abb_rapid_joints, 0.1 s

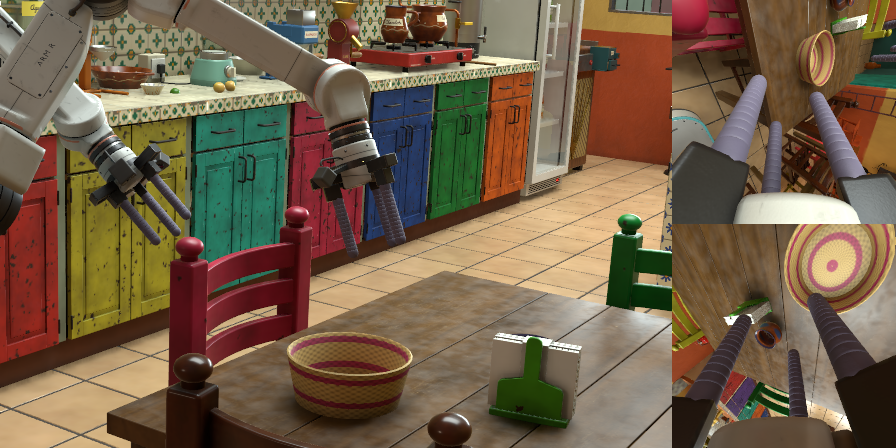R joints 150 3 -49 96 17 -53 -72, 485 -678 1030, -2 -40 -91, -67 69 -29, 76. L joints 144 -3 54 110 15 -4 37, 448 -286 992, 16 -72 -67, 11 -66 74, 59. Torso joints 641. Camera -951 -1524 1448, 82 53 -23, 55 -83 5
T_ROB_R: MoveAbsJ [149.6,3.0,-48.6,95.7,16.9,-52.8,-71.6], vmax, fine, tool0;
T_ROB_R: g_MoveTo 75.9;
T_ROB_L: MoveAbsJ [144.1,-3.5,54.3,110.3,14.7,-4.4,37.5], vmax, fine, tool0;
T_ROB_L: g_MoveTo 59.5;
Set_torso [640.7];

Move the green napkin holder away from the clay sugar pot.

T_ROB_R: MoveAbsJ [147.5,6.6,-48.4,92.7,11.8,-46.5,-78.3], vmax, fine, tool0;
T_ROB_L: MoveAbsJ [133.2,-1.7,59.0,112.8,7.2,12.1,30.4], vmax, fine, tool0;
